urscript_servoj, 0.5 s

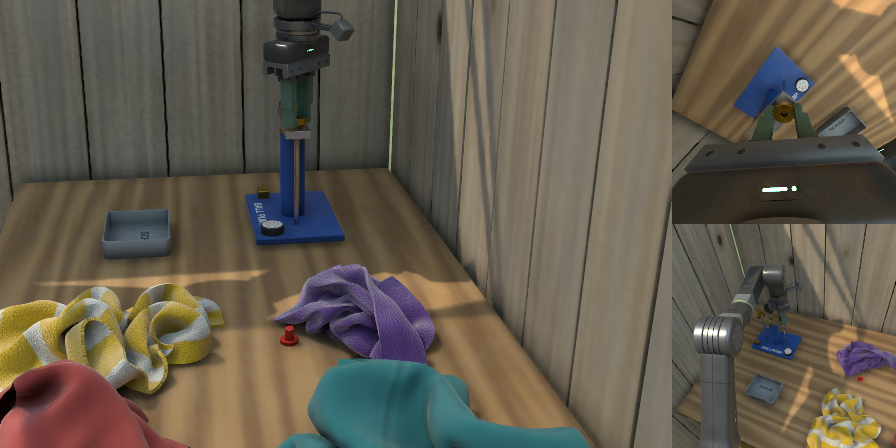R joints -16 52 43 0 85 58, 717 115 192, 0 0 -100, -68 -74 0, 27. Torso joints 411. Base. Camera 549 -1298 575, 15 92 -37, 99 -16 2
servoj([-0.2713, 0.9051, 0.7490, -0.0029, 1.4870, 1.0149])
rq_move(192)
set_torso([0.411])
set_base([0.000, 0.000, 0.0000])

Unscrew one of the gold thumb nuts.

servoj([-0.2710, 0.9060, 0.7471, -0.0037, 1.4892, 0.9898])
rq_move(157)
set_base([0.000, 0.000, -0.0001])
